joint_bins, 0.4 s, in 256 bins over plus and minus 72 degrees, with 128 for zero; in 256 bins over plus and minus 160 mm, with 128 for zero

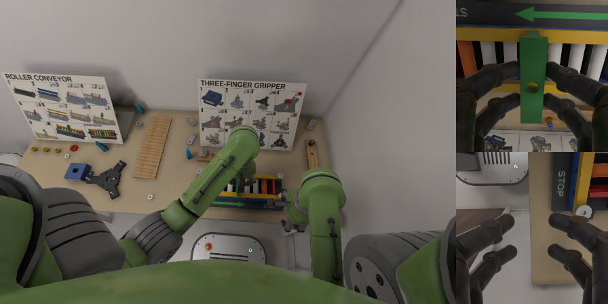R joints -7 -59 49 126 69 -158 75, 231 -179 154, 0 0 -100, 100 2 0, 33, tips 18 -24 147, 18 24 147, -18 25 147, -18 -24 147. L joints -38 -34 75 66 52 -136 0, 350 -18 121, -1 -1 -100, -1 100 -1, 20, tips 18 18 146, 18 -18 145, -18 -18 146, -18 18 146. Torso joints 753. Base. Camera 94 4 801, 47 4 -88, 8 -100 0

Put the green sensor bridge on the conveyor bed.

130 151 142 94 138 117 91 67 128 128 128 128 128 128 128 128 128 128 128 128 128 130 124 131 128 127 129 52 128 131 128 128 124 128 128 124 128 128 132 129 131 128 128 128
